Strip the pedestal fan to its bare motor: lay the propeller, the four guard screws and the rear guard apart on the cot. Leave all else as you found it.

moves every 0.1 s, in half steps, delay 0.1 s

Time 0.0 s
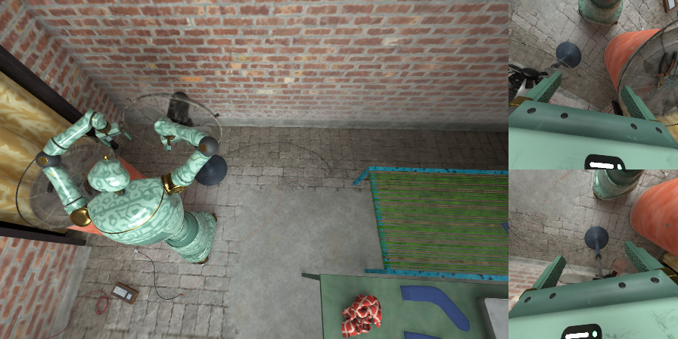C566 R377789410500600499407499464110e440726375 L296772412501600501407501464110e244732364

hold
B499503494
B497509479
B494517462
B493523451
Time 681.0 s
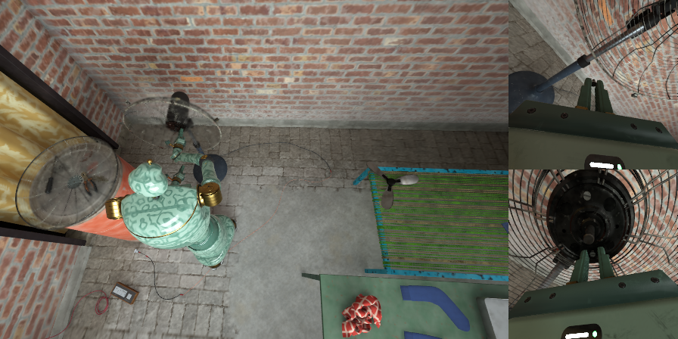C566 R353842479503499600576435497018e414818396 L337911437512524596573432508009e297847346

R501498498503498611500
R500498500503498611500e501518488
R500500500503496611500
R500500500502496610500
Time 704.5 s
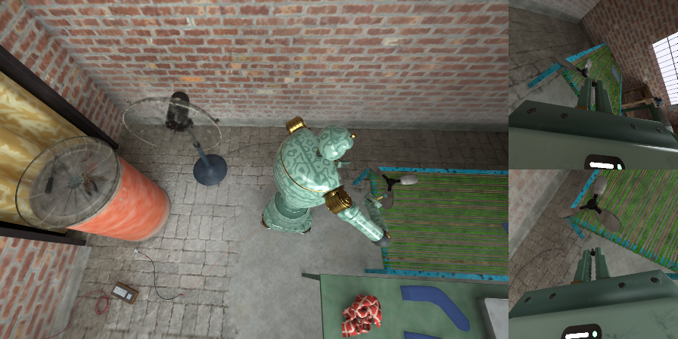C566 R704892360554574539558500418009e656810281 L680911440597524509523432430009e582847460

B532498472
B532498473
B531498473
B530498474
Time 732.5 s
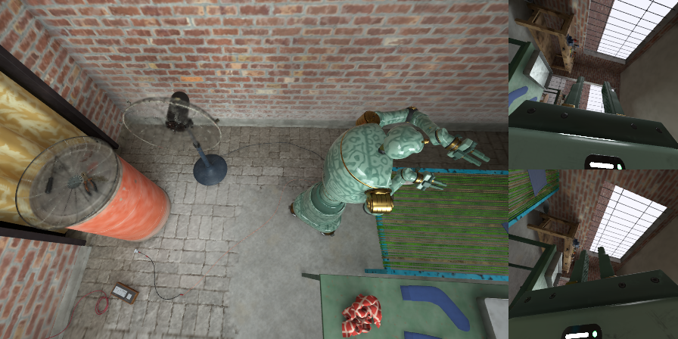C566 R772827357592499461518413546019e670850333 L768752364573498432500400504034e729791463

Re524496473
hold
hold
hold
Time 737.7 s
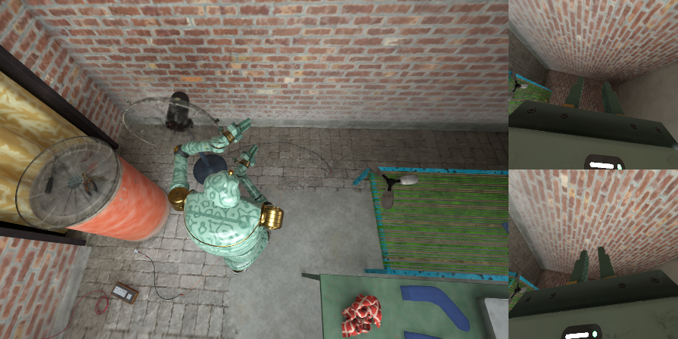C566 R488827432548499588456413523019e508850331 L481752428575498566496400501034e382791403

B469525543
B472523539
B476521535
B479518530
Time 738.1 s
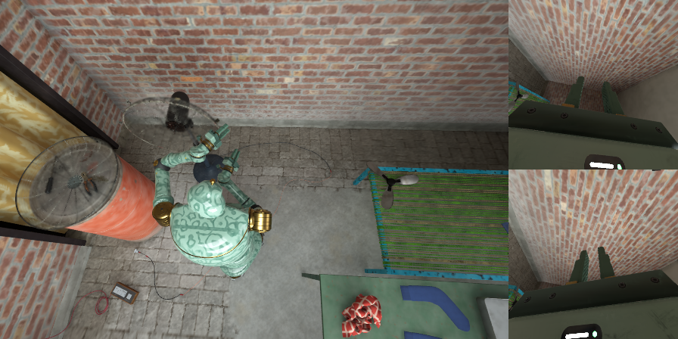C566 R456826423536498593453413517019e487850325 L449752419565498576496400500034e351791377

B482515524
B486512519
B490508514
B494505508
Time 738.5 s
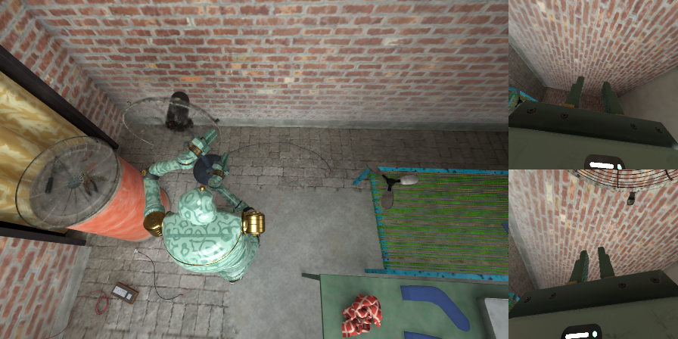C566 R442826418530498595452413514019e479850322 L435752413561498580496400500034e341791365

B499502503
B503504503
B507510506
B511516511
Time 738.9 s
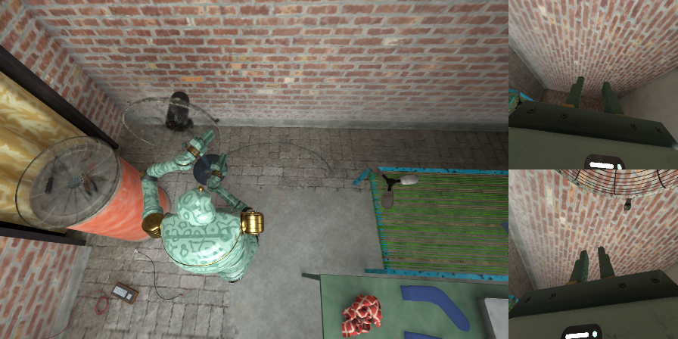C566 R438827419528499596452413513019e477850324 L432752414559498580497400500034e337791365

B515522515
B518528518
B521532520
B524535523
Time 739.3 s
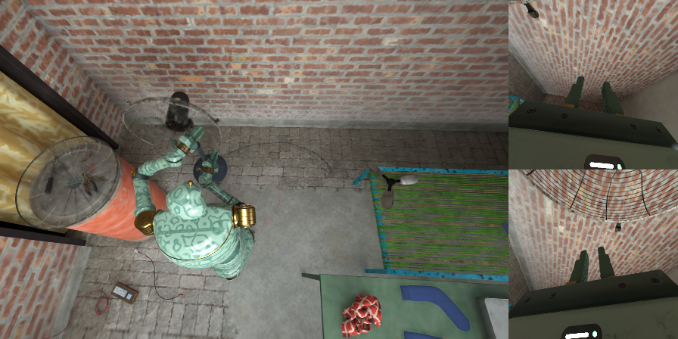C566 R419827426523499597451413510019e463850333 L413752421555498583497400500034e321791367

B526539525
B526541526
B527542527
B527542528
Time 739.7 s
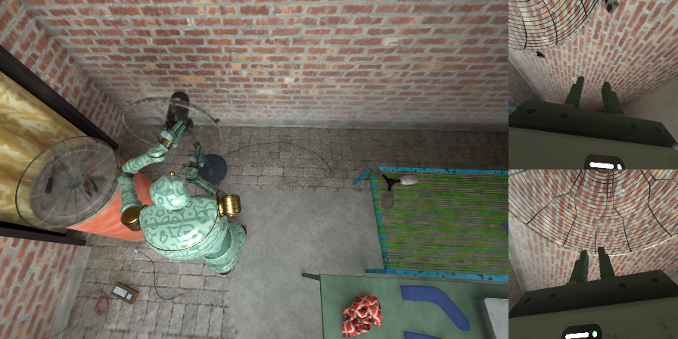C566 R389827436516499599450413507019e441850347 L384752430548498587496400499034e297791369

B527541527
B526539525
B524536523
B521532521
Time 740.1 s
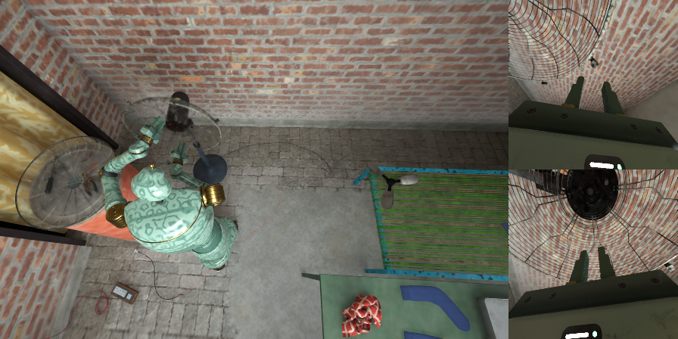C566 R360827443508499600450413503019e418850358 L355753437542498591496400499034e273791369

B518527518
B514522514
B511516511
B507510507
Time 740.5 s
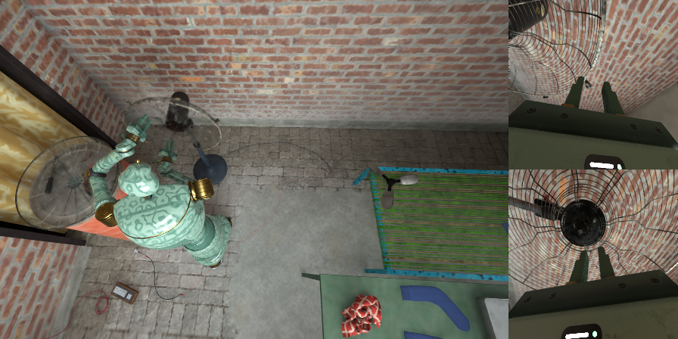C566 R343827446503499600450413501019e404850363 L337753440537498593496400499034e259791368

hold
hold
hold
hold
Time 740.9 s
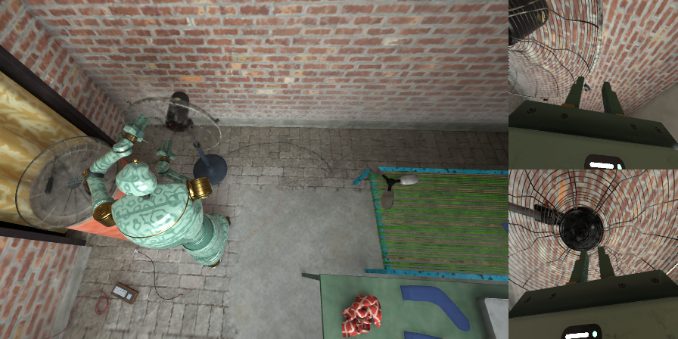C566 R342826446503499600450413500019e403850364 L337752440537498593497400499034e258791368

hold
hold
hold
hold
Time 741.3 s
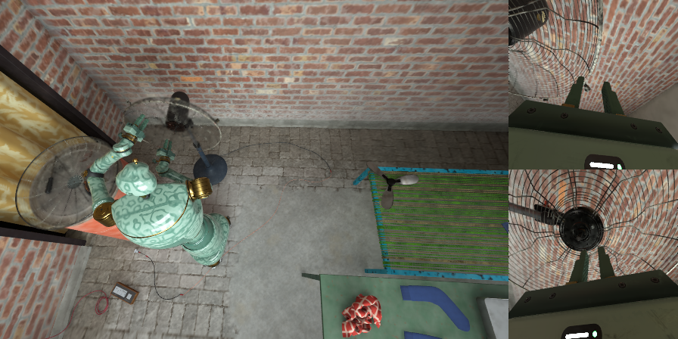C566 R341827446503499600450413500019e403850364 L336752440537498593497400499034e258791368

hold
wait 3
R496500522 L504498525
R491502546 L508498553
R488504558500502500500 L510500564503502500500
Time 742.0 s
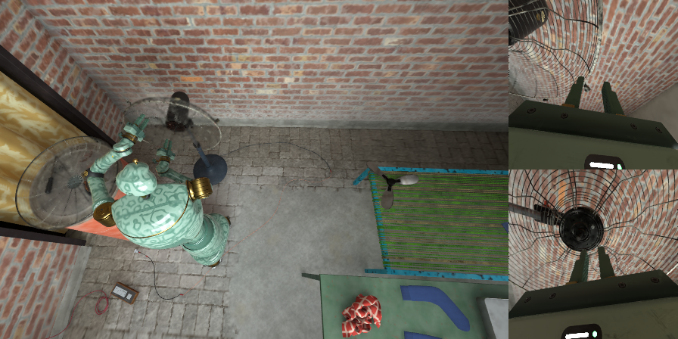C566 R341827449503498600450413500019e402848367 L337752443537498593497400499034e260790370

R487506555503502500500 L510498561
R487504552 L508498560
R489502549e490480537 L509496556
R495500531 L507498535
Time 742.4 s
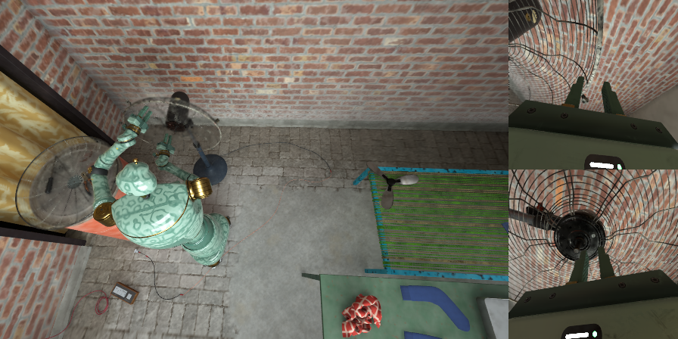C566 R338828460504497600450413500019e399845372 L338752456538497593496400498034e264789373

R500500510
L500498497
hold
hold
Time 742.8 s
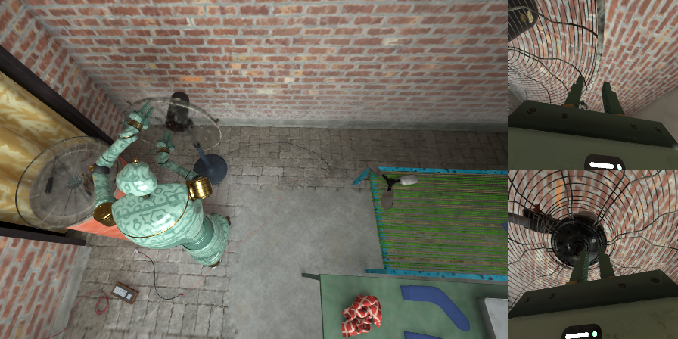C566 R337828464504497600450413500019e398844375 L339752460538496593496400498034e266789374

R500500500
hold
hold
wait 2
L505496514500500500490
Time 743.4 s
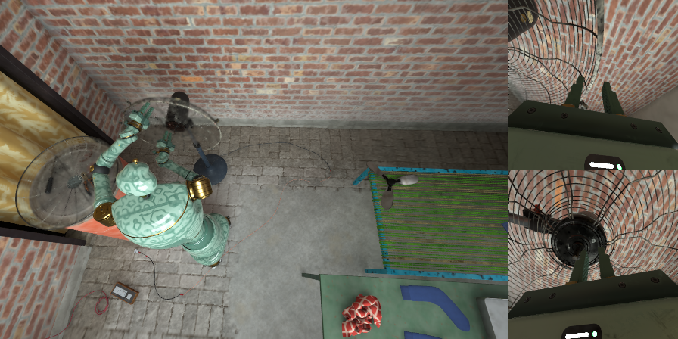C566 R337828464504497600450413500019e398844375 L339752460538496593496400498034e266789374

L511494525
L515496531
L513496529
L511496523
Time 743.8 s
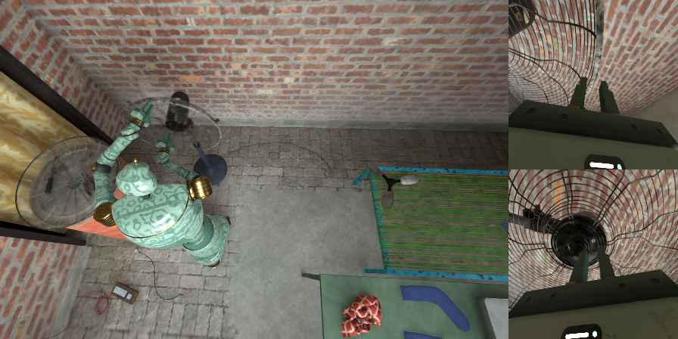C566 R337828464504497600450413500019e398844375 L341751465538497593496400498024e270787376

L507498517
L507498515
L506496512
L504496508
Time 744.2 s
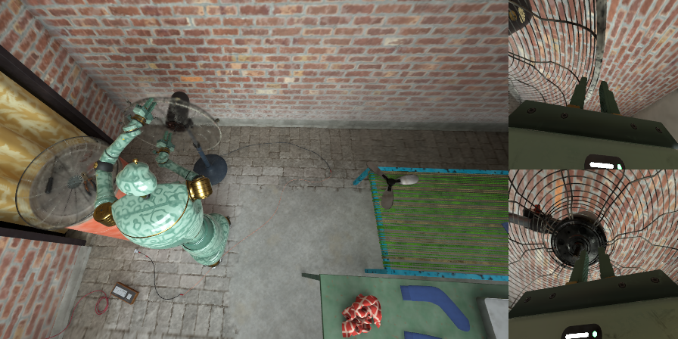C566 R337828464504497600450413500019e398844375 L343751470538497593496400498025e273786378

L504496505
hold
hold
L502494504503500500475
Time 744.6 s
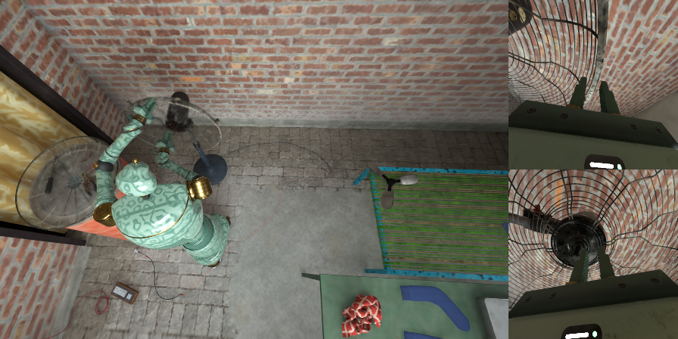C566 R337828464504497600450413500019e398844375 L343751470538497593496400499025e273786378

hold
hold
hold
hold
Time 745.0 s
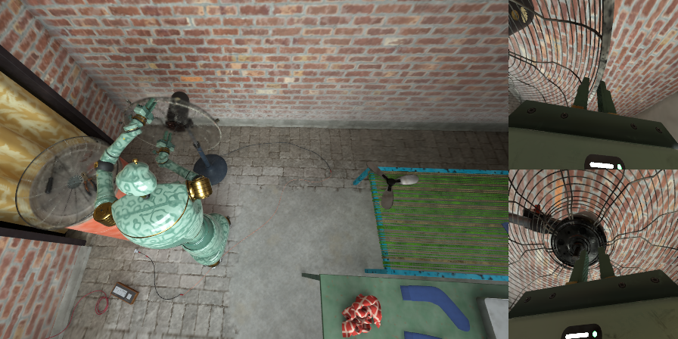C566 R337828464504497600450413500019e398844375 L343752470538498593496400500016e273786378

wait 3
L502492501
L501494498
hold
hold
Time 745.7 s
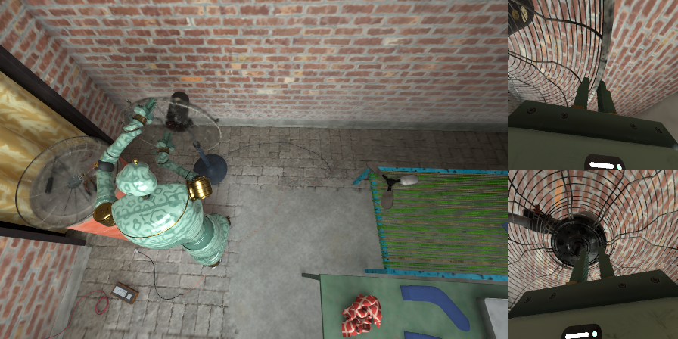C566 R337828464504497600450413500019e398844375 L343752470538498593495400500016e273786378

hold
R502498524
R504496545
R504496550
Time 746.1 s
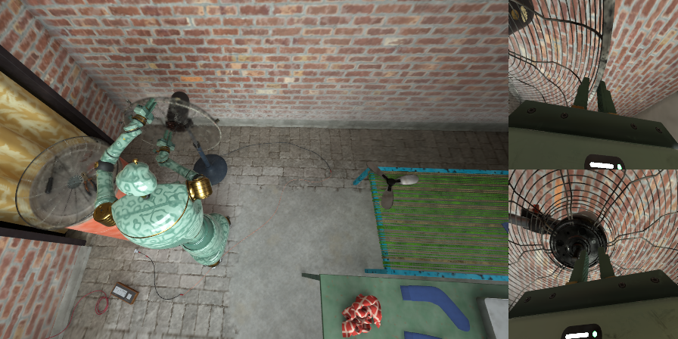C566 R338828468504497600450413500019e398843377 L343752470538498593495400500016e273786378

R502496541
R504496535
R503498530
R501498518
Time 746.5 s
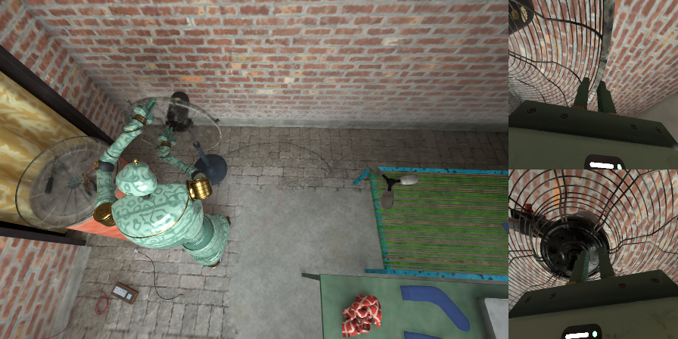C566 R338827476504497600450413500019e397839382 L343752470537498593495400500016e273786378

hold
hold
hold
R501500498
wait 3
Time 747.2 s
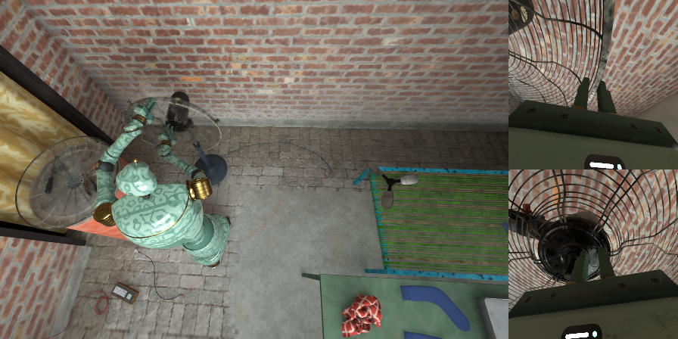C566 R338827478504497600450413500019e396838383 L343752470538498593495400500016e273786378

R500498503
R500498507
R500498510
R500498510
hold
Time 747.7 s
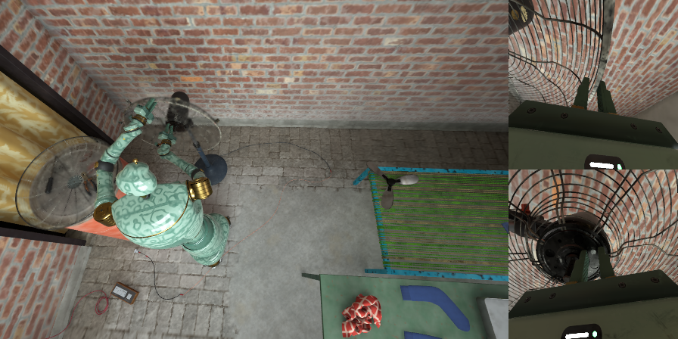C566 R338827480504497600450413500019e396837385 L343752470538498593495400500016e273786378

hold
hold
R500500503
R501500506
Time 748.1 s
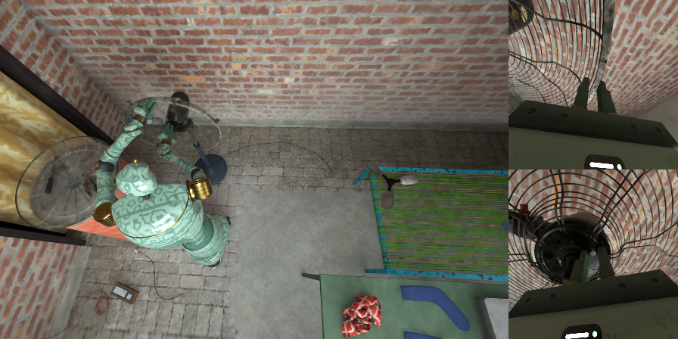C566 R338827480504497600450413500019e396837385 L343752470538498593495400500016e273786378

hold
hold
R502498501500500500481
R501498498
hold
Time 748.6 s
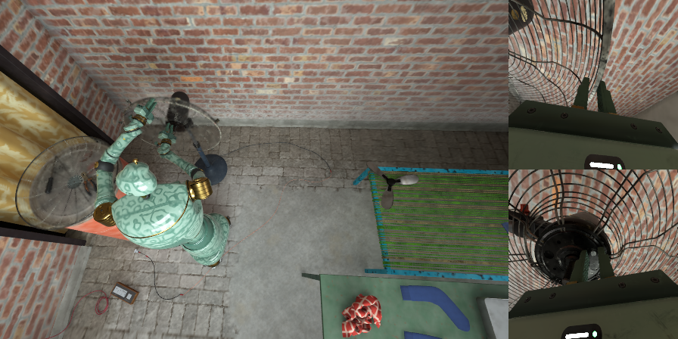C566 R338827480504497600450413500009e396837385 L343752470538498593495400499016e273786378

hold
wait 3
R501500498499502454500e512494514
R501500498498504407500
R501500498497504389500
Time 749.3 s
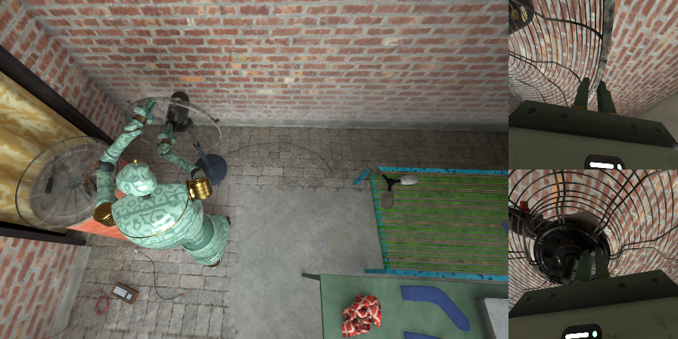C566 R338827480504497600432427501009e397836387 L343752470538498593495400499016e273786378

R503502500495504388500e518486526
R504502498495504388500
R504502498497506389500
R504502498497506389500e513480527
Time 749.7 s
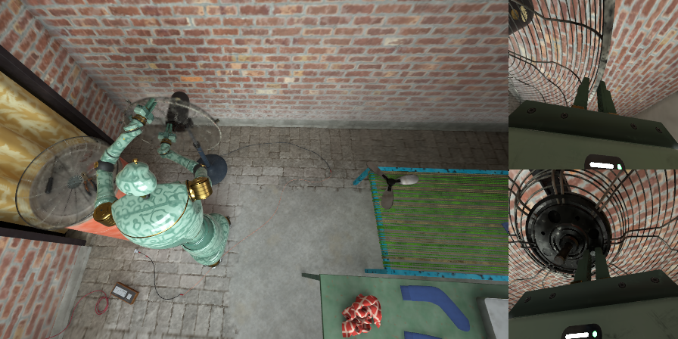C566 R338827480503497600400502503009e401833392 L343752470538498593495400500016e273786378

R504502498497506389500
R506502499497506389500
R506502499495506388500e513476527
R506500499495506388500
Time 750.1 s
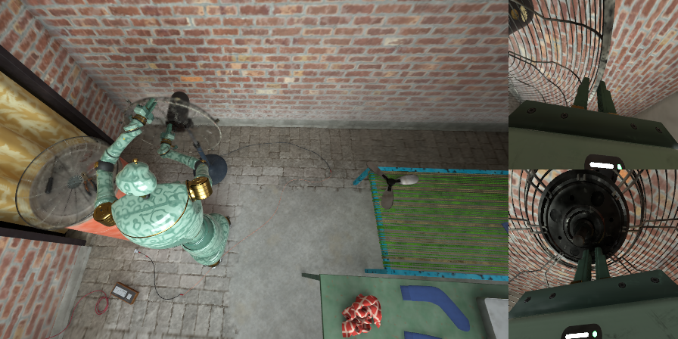C566 R338827480503497600435576505009e404828398 L343752470538498593495400500016e274786378

R506500499497506389500
R506500499497506389500e507472525
R506500499497506389500
R504500501497506389500
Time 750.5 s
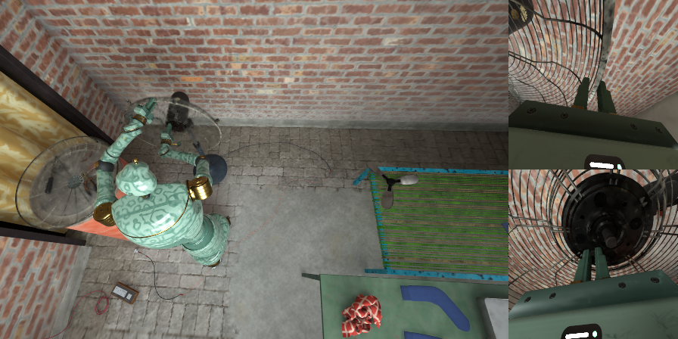C566 R338827480504497600513599502009e405822404 L343752471537498593495400500016e274786378

R504498501497506389500e502466521
R504498501496506390500
R504498501497504389500
R504498501497504389500e499462522
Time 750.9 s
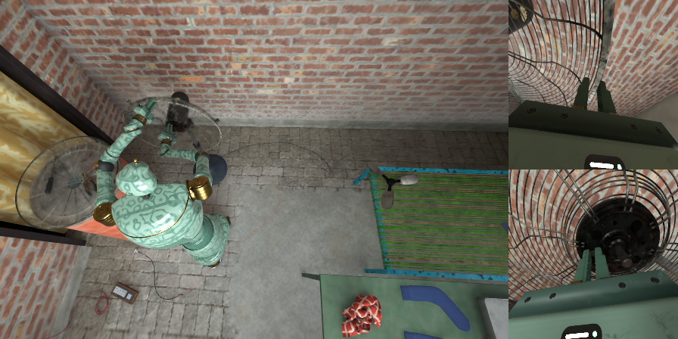C566 R338827480504498600582557498009e405815408 L343752471538498593495400500016e274786378

R504498501497506389500
R504498501497506389500
R504498501497504389500
R503498502497504389500e491458516
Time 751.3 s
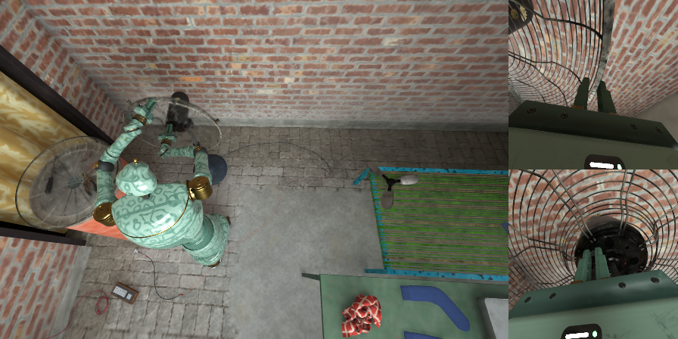C566 R338827479504497600597477495009e404808412 L343752471538498593495400500016e274786378

R503498502497506389500
R503498502497506389500
R503498502496504396500
R503498502497502436500
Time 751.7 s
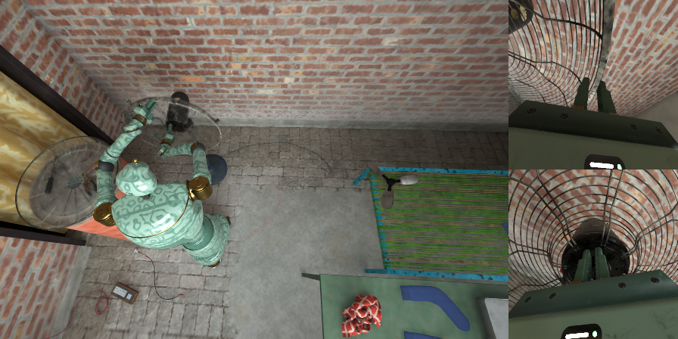C566 R338827479504497600548413495009e401800414 L343752470538498593495400499016e273786378

R503498502499502477500
hold
hold
R503498502500498547510e506508499
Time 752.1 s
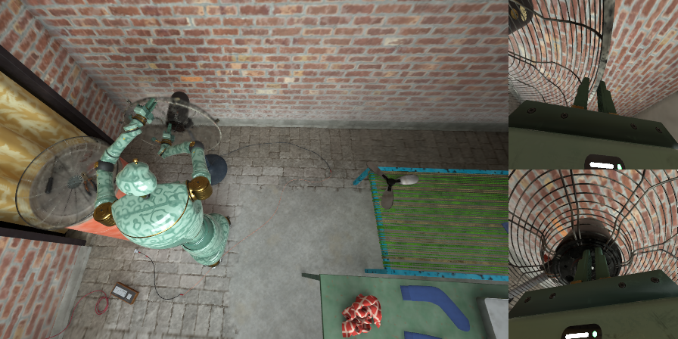C566 R338827479504497600530405495009e401799414 L343752471538498593495400499016e273786378

R502498501501496594509
R500500500502496613500
R498498499504496614500
R498498499505496612500e507534488
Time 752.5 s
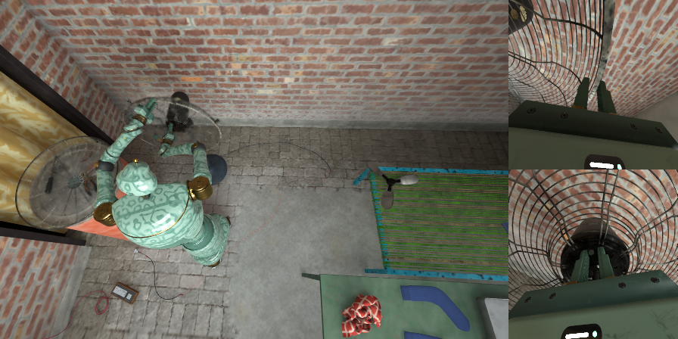C566 R339827480505498600582443495017e404806412 L344752471538498593496400499016e273786378

R498498499505496612500
R498496499506496611500
R500500497503496611500
R500500497503496611500e503534482
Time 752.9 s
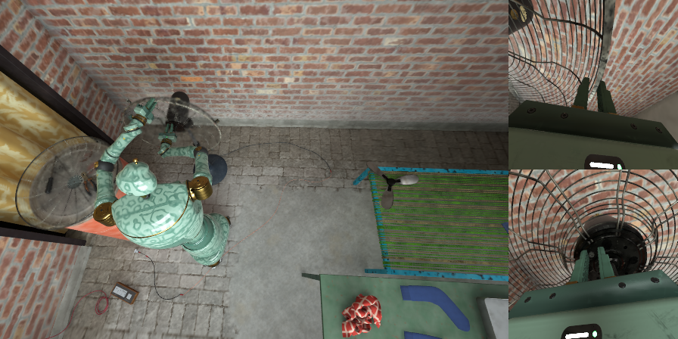C566 R338827480504498600597523496018e405814409 L343752470538498593496400499016e273786378

R500498497506496611500
R500498497506496611500
R500498497503496611500e499530482
R500498497503496611500
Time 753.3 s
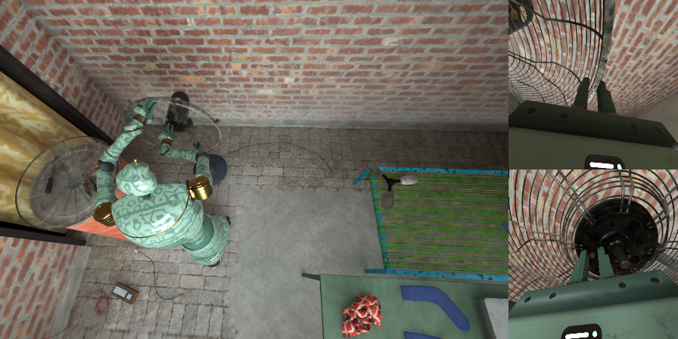C566 R338827480504498600547588500018e405821404 L343752471538498593496400499016e273786378

R500498497504496610500
R500498497504496610500
R500498497504496610500e492524477
R500498497503496611500
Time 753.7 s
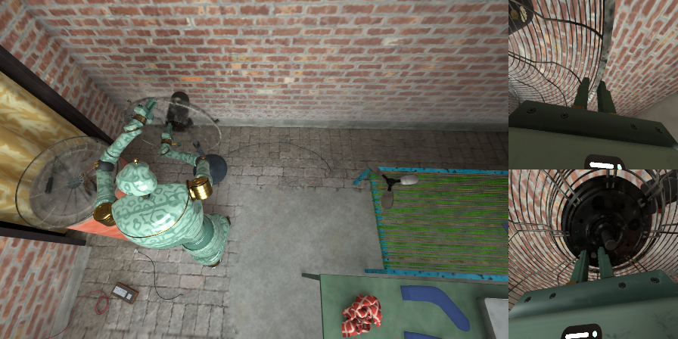C566 R338827480504498600477597503018e404826400 L343752471538498593495400499016e273786378

R500498497505496612500
R500500497504496610500e489522477
R500498497504496610500
R500498497503496611500
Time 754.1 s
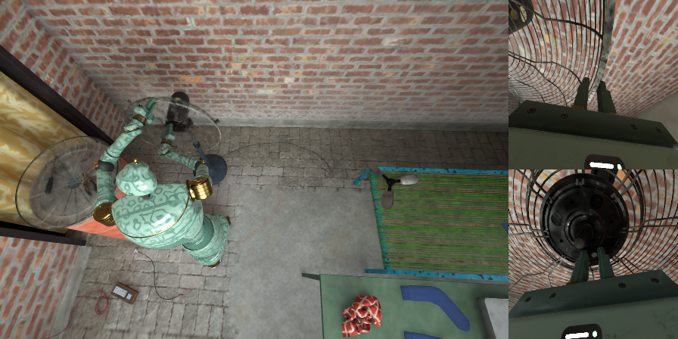C566 R338827480504498600408539505018e402832394 L343752471538498593496400499016e273786378

R500498497505496612500e486516475
R500498497506496611500
R500498497503496611500
R501498498503496611500
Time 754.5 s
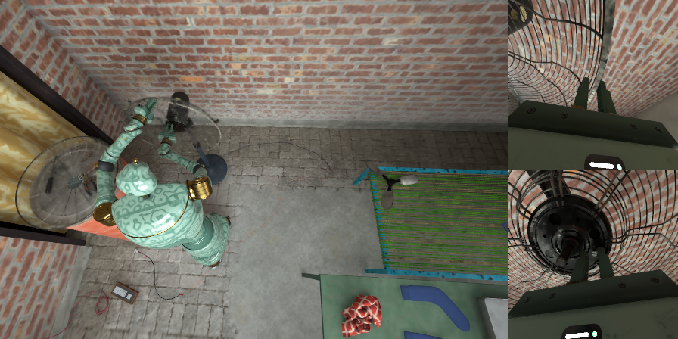C566 R338827480504497600406467503018e399835389 L343752471538498593495400499016e273786378

R500498497504496604500e487510481
R500500497503498564500
hold
R501498498500500503500
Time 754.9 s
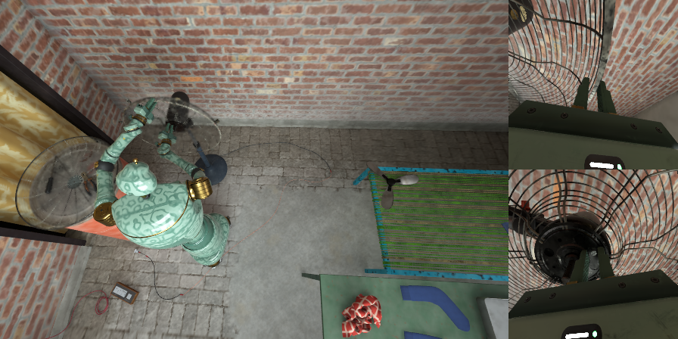C566 R338827480505498600450413500018e396837385 L343752471538498593495400499016e273786378

hold
R500498497500500493482
R500498497500502453500
R501500498498502412500
